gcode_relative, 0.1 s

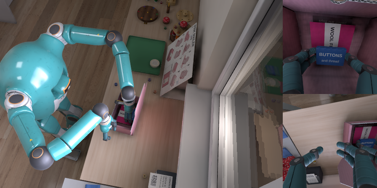R 487 -188 978, 13 0 -99, 3 100 1, 34, tips 0 -26 145, 12 25 147, -12 25 146. L 546 -7 873, 6 1 -100, 0 100 1, 70, tips 0 46 145, 12 -40 146, -12 -41 146. Base. Camera 725 -656 2234, -10 50 -86, 97 24 3

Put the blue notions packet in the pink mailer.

T1 G91 G1 X0.0 Y0.0 Z0.0 A0.0 B0.0 C0.0 S34.4
T2 G91 G1 X0.7 Y-0.4 Z-5.8 A0.0 B0.0 C0.0 S55.0
